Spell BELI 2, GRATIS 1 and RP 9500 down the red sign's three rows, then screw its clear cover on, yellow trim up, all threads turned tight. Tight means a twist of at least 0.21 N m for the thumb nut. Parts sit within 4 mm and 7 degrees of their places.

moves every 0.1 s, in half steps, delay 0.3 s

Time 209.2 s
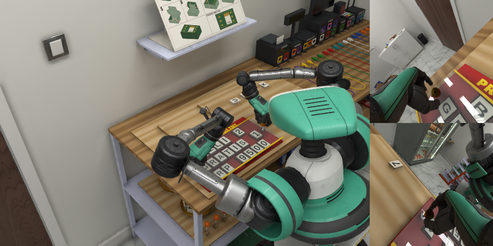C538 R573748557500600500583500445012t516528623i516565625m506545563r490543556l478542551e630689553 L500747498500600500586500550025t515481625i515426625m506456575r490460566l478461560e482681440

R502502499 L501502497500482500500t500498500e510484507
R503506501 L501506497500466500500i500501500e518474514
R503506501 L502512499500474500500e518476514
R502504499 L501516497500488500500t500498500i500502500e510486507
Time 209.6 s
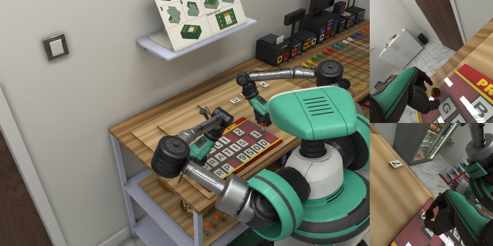C538 R573748557500600500583500445012t516528623i516565625m506545563r490543556l478542551e630690553 L500748497500600500584500555025t515481625i515426625m506456575r490460566l478461560e483680441

R501504497 L499514498t500496500i500503500m500500499e507492506
R500504500 L499508498t501489498i501510499m500500498r500500498l501500498e506492504
R500504500 Lt500498500i500502500m500500499r501500500l501500500e505492502
R500504500 L500500500t500502500m500500501r500500501
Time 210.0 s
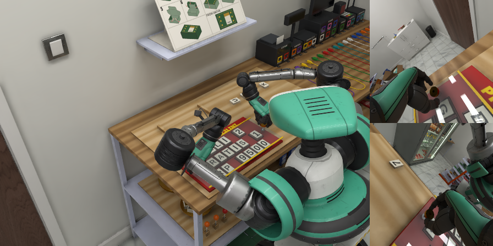C538 R574749557500600499583500445012t516528623i516565625m506545563r490543556l478542551e631690554 L500751497500600500576500565021t515478625i515427625m506457574r490460566l478461560e486676443

R500506500 L500500500t499504500r500500501l500500501
R499506498
R499508498 Lt500501500
R500508500
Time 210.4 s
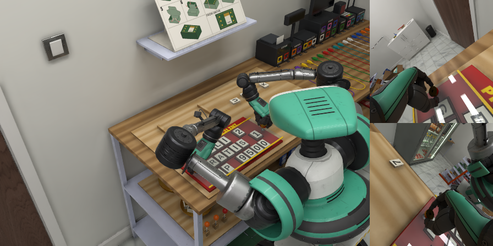C538 R574751557500600499583500445012t516528623i516565625m506545563r490543556l478542551e631690554 L500751497500600500576500565019t515477624i516430625m506457574r490460566l479461559e486675443

hold
R502504499
hold
hold
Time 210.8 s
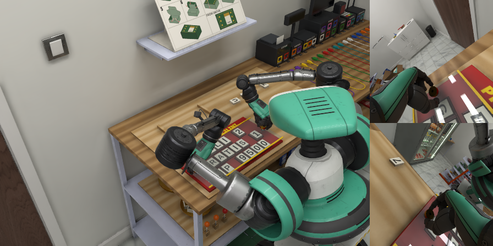C538 R574752557500600499583500445012t516528623i516565625m506545563r490543556l478542551e630691554 L500751497500600500576500565020t515478624i515429625m506457574r490460566l479461560e486675443

hold
R500500500502514499500t502517495i501485495 Lt500495500i500504500
R500500500502530499500t503518495i502484495 Le507488501
R500500500500554500500 L500500500500502500500t500495500
R500500500498576501500t503518495e533504500 Lt500501500i500504500e509484500
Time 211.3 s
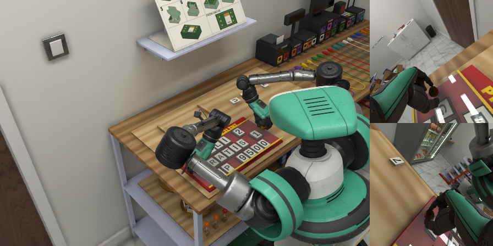C538 R574752557500600500581500442012t515528623i516565624m506545563r490543556l478542551e631691554 L500751497500600500576500565019t515477624i515430625m506457574r490460566l479461560e486675443

R501502502498596501500 Li500504500
R501500502500610500500e572508493 L502498499500502500500i500504500
R503500501500616500500 L502498499500514500500t500492499i500505499m500500499r500500499
R503500501499616503500 L500498500500530500500t501484496i501512496m500500497r500500497l500500498
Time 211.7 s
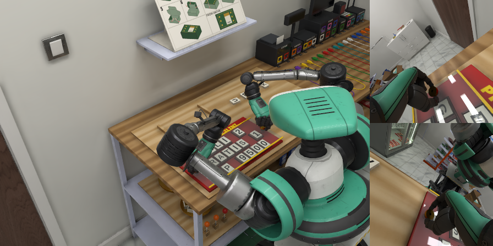C538 R574753557500600500541500409011t515529623i516565624m506545563r490543556l478542551e637693554 L500751497500600500577500564015t515476624i516434626m506457574r490460566l479461560e488673443

R503500501499616503500e604516471 L500498500500552500500t502479494i503518493l501500497
R503500501498616501500 L502498499500572500500m500500497r500500497
R501502502500616500500 L502498499500592500500t501480495i503518494m500500497r500500497l501499497
R503502501501616502500 L500498500500604500500t500483495i502516495m500500497r500500497
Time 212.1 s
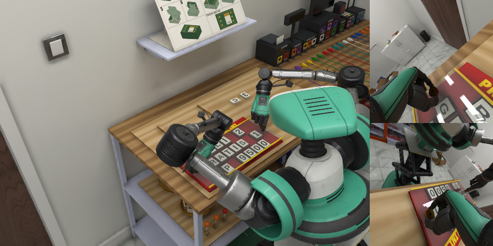C538 R574753557501600500458500409011t514529623i516565625m506545563r490543556l478542551e657696550 L500751497500600500589500546011t516472624i515436625m506456572r490460564l479461558e487672440

R502500499501610502500 L502498499500604500500t499481495i502519494m500500497r500500497l500500498
R502502499501604502500 L502498499499600498500m500500497r500500497l500500498e470520399
R502502499500600500500 L502500499499596498500t499482494m500500497l500500498
R502502499500596500500 L502500499502594499500t499483495i504521493m500500497r500499497l500499498e475556395
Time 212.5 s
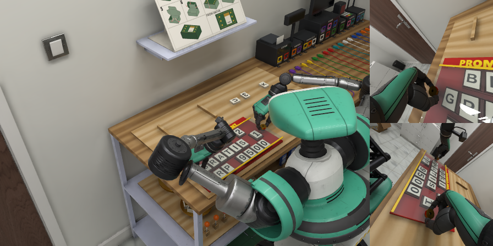C538 R574753557501600500404501471010t515530623i516566625m506545563r490543556l478542551e675702540 L500751497500600500597500475010t517471624i515435625m506456569r490460561l479460555e481673425

R500502500500596500500 L502500499501594497500e479576397
R500502500500598500500t504516495i502482494 L502500499499594498500m500500497l500499498
R502502499502596499500 L502500499499592498500
R502502499502592499500 L504500498499588498500m500499498r499499499l500499499
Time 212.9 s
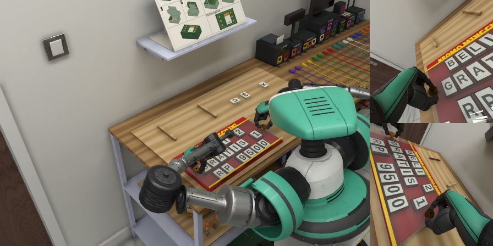C538 R574753557500600499406501533010t515530623i516566625m506545563r490543556l478542551e680705536 L500751497500600500565500424010t516470624i515434625m507456565r490459558l479460553e477679408

R500502500501590497500 L501502497498586496500
R500502500501588497500e417452550 L502502499500584496500
R500502500501588497500 L502500499500584496500t502484495i502520493r500498499e489534510
R500502500501588497500e402450537 L502500499498584496500e486544526
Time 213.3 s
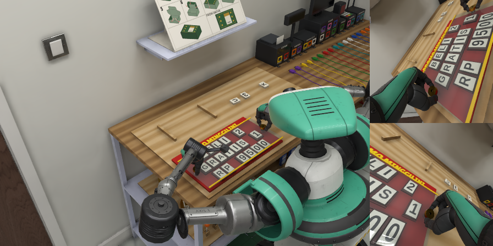C538 R574753557499600499456500590011t516529623i515565625m506545563r490543556l478542551e671700543 L500751497499600499495499400010t514470624i516435626m507456563r490458556l478459551e475691393

R500502500499596498500 L502502499498592496500t502486496i502517494
R500500500499608498500e389464523 L500500500499604498500t503484495i504519493
R499502498498610496500e396462513 L502500499499612498500t503483494i504520493
R499500498498602496500i502485495e409450498 L502500499499614498500
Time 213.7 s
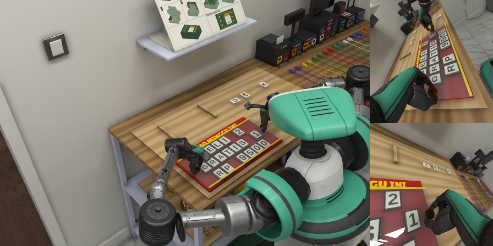C538 R574753557499600500522501598011t516529624i515564624m506545563r490543556l478542551e652691550 L500751497500600500437500423010t514471624i515435625m507455563r490457556l478458551e473698398

R499500498499584498500t501508498i501493498e435458493 L502500499500612500500t503482494i502518493
R500500500499562498500t501500500i501500500e457474493 L502500499500612500500
R500498500499538498500t500499500i500501500e471482494 L502500499500612500500
R502500499499516498500t501498500i500501500 L500500500498612501500
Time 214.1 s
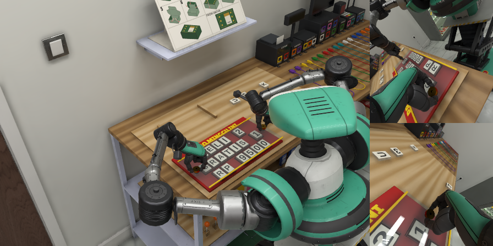C538 R574753557499600500581501558011t516529623i515565624m506545563r490543556l478542551e634683551 L500751497500600500400500494011t514472624i517437625m507455563r490457556l478458551e472698418

R501500497500504500500t501498500i500501500e496488495 L500498500498608501500
Rt501496500i500502500 L500498500498600501500i502516495e525482563
Rt500496500i500504500 L500498500499582503500t500491498i501508498e526460545
Ri500503500 L500498500499560503500t499500500i501500500e522460532
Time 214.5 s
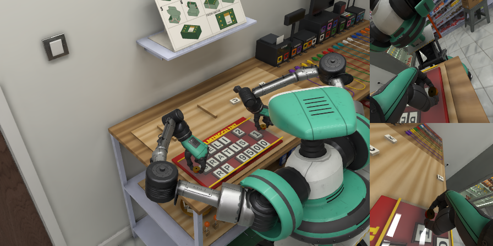C538 R574753557500600500590500543014t516527624i515567625m506545563r490543556l478542551e630680550 L500752497501600500427500569011t517472624i516437624m507455563r490457556l478458551e476699436

Rt499497500i500502500m500499505r500498503l500499501 L499498498501536502500t499501500i501499500
Ri500502501m500499506r500498506l501498505 L499500498501516502500t498502500i500499500
R500498500t499498501i500502501m500500506r500500505l500498504 Lt499502500i500498500
Rm500500506r500499503l501498506 Lt499503500i500497500
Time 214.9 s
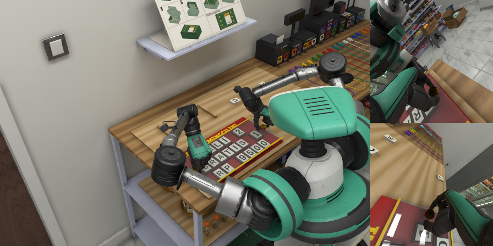C538 R574753557500600500590500543020t516523624i515570625m506544563r490542556l478542551e630679550 L500751497501600500466501594014t518474624i516436625m507455563r490457556l478458551e480693443

Ri500501500m500500506r500500502 Lt499505500i500493500m500501505r500501502l500501501
Rl501499504 Li499494500m500501506r500502506l501502505
Rr500500502l500500502 Li499495500m500500506r500502504l500501504
R500498500r500500502 L500498500t499501500m500500506r500502507l500501503
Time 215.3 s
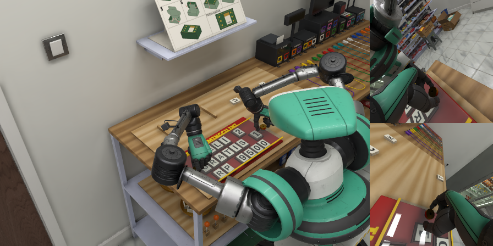C538 R574753557500600500590500543022t515521624i515572626m506544571r490541562l479539556e630679550 L500751497500600500468500595017t516476624i516433625m507455563r490457556l478458551e480692443

R500492500500490500500 L500494500500490500500m500500506l500500502
R500486500500474500500r500500502 L500488500500474500500r500501505e498492490
R500482500500450500500 L500484500500450500500r500500502l501500502e493492479
R502480499500428500500r500499501 L499482498501426502500e485496463
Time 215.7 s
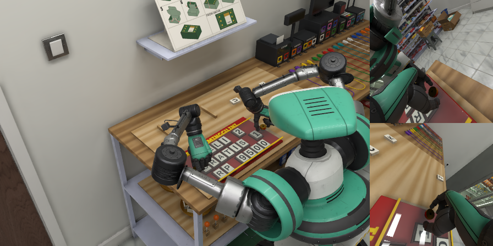C538 R574753557500600500590500544023t515521625i515573625m506544574r490541564l479539559e630679550 L500751497500600500467500594023t516480624i515427625m507456571r490460562l478460555e480692443

R502486499500410500500 L501488497501406502500l500500502e478500444
R500490500501396502500 L502492499502394499500l500500502e476500430
R501496497503390501500 L502498499502388499500e476502412
R501498497503388501500e617572485 L500498500500386500500
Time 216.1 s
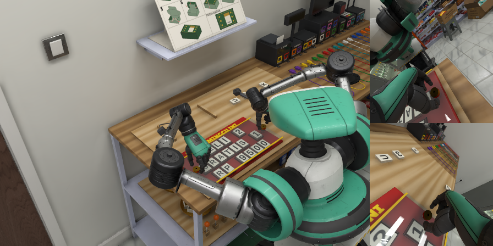C538 R574749558500600499556501583023t515521625i515573625m506544574r490540566l479539559e640678549 L500748497499600500424499565023t515480624i515427625m507456574r490460566l479460558e477691436

R502500499500390500500 L501498497500386500500
R505502502500390500500 L501500497503386501500e492502393
R501498502501390502500 L500500500503388501500
R500500500502394504500 L500500500503392501500e511492411
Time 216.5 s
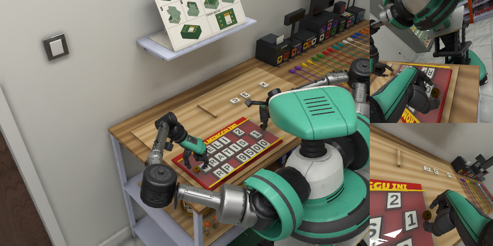C538 R574749557501600499478501598023t515521625i515573625m506544574r490540566l479539559e664690545 L500748497500600499401500486023t515480624i515427625m507456574r490460566l478460559e473692417

R501500502502402504500 L502500499503398501500
R502498504499408503500 L502498499503406501500
R501498502498414501500 L500498500501412502500
R501500502499418503500 L500500500500416500500e506496480
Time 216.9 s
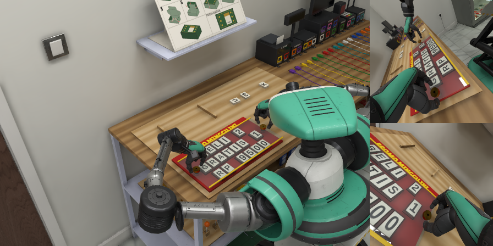C538 R574749557501600501416500554023t515521625i515573625m506544574r490540566l479539559e679704536 L500748497500600500441499419023t515480624i515427625m507456574r490460566l478460559e475690398

R501500502501420502500 L503500501500418500500e497512495
R499500503500418500500 L501498502501416502500e492516511
R498500501500410500500 L498498501501408502500
R498498501501404502500 L499498503501400502500
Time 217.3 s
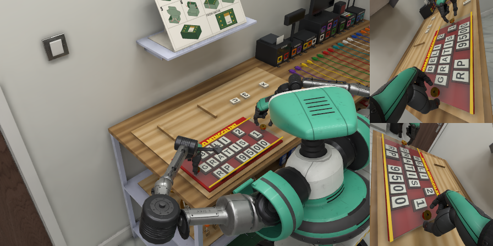C538 R574748557500600500400500495023t515521625i515573625m506544574r490540566l479539559e678703537 L500748497500600499499499400023t515480624i515427625m507456574r490460566l478460559e476690393

R500498500501396502500 L499498503501392502500
R500500500502392499500 L501500502501388502500
R499500498502390499500 L498500501501386502500e516456623
R499502498500388500500 L498500501498384501500
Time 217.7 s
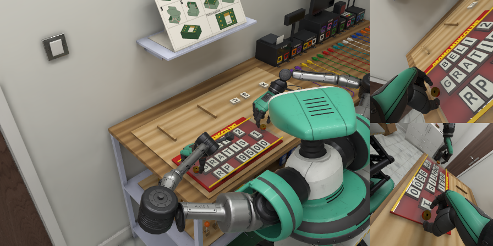C538 R574748557500600500427500432023t515521625i515573625m506544574r490540566l479539559e666697545 L500748497501600500566500424023t515480624i515427625m507456574r490460566l478460559e475687405

R499504498500388500500e404480525 L500502500498384501500e530476616
R500508500502390499500 L502508499498388501500e543464601
R500510500504396498500e422480508 L501510497496394502500e547458582
R502514499502408499500t500501500e440486504 L499512498498404501500t500498500i500502500e547466568
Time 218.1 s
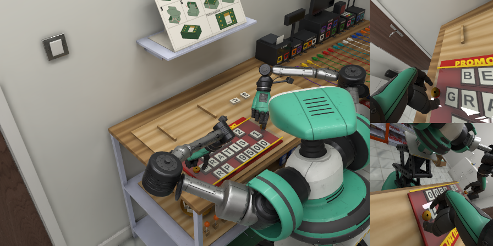C538 R574749557500600499500499400023t515521625i515573625m506544574r490540566l479539559e646693552 L500748498501600501600499499023t515480624i515427625m507456574r490460566l478460559e479680429

R500512500502430499500t500506499i500495499e459492502 L500512500498426501500t500494499i500504500e531480543
R500512500502452499500t500501500i500498500e474500501 L500510500500452500500t500498500i500501500
R500508500502476499500t500505499i500496499 L500506500500476500500t500494499i501505499
R500502500500492500500t500498500i500501500 L502502499500492500500t500501500i500499500
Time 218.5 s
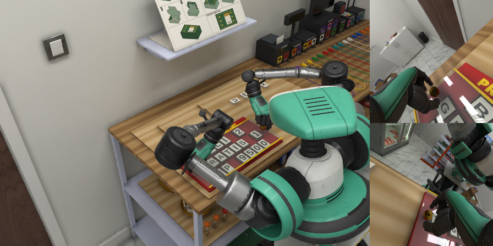C538 R574751557500600500562500422021t515522624i515572625m506544574r490540566l479539559e633690554 L500751498500600500578500562021t515478624i515428625m507456574r490460566l478460559e488673443

R502500499
hold
hold
Ri500501500 Li500499500
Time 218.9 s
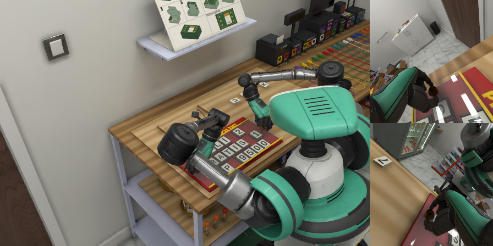C538 R574752557500600500571500429019t515523624i515571625m506544574r490540566l479539559e632691554 L500752498500600500571500571018t515476624i515429625m507456574r490460566l478460559e488674445

R499500498t500506500i500496500 L499498498t500495500i500505500
Rt500509500i500490500 L498498496t500491500i500510500
Rt500504500i500497500 Lt500496500i500504500
R499498498500502500500t501510498i501491498m500500497r500501498l500501498 Lt501490498i501508498m500500497r500499498l501500498
Rt501517495i502486495r500500497l501500497 L500500500500502500500t501483495i502514495r500500497
R502500499500504500500t501518494i502484495m500500497l501501497 L500500500500504500500t501482494i502515495m500500497l501500497
